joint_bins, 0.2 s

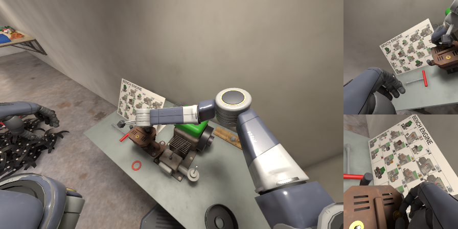R joints -14 89 -108 70 56 -62 79, 496 180 185, 1 -3 -100, 95 32 0, 2, tips 16 34 107, 19 57 108, 7 44 66, -10 42 58, -22 41 53. L joints 97 69 -32 110 91 -113 -7, 297 436 412, 0 -1 -100, -99 17 0, 35, tips 15 -22 124, 21 -72 126, 4 -72 125, -13 -73 121, -28 -74 110. Torso joints 601. Base. Head 5 47. Camera 112 9 722, 68 5 -73, 8 -100 0

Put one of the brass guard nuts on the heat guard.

128 128 128 128 128 128 128 19 128 127 128 128 129 128 128 128 128 128 128 128 128 128 128 128 128 128 128 128 128 128 94 128 128 128 128 128 128 128 128 128 128 128 128 128 128 128 128 128 128 128 128 128
